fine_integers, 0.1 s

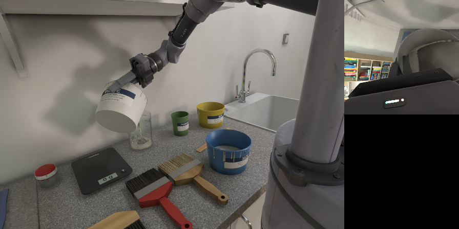R 288 578 289, -65 66 -38, 60 12 -79, 10. Camera -263 293 424, 91 16 -37, 14 -99 -7
28835,57785,28899,-15594,-12011,1569,975

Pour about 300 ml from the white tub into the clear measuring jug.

29045,57814,29083,-15547,-11917,1605,0
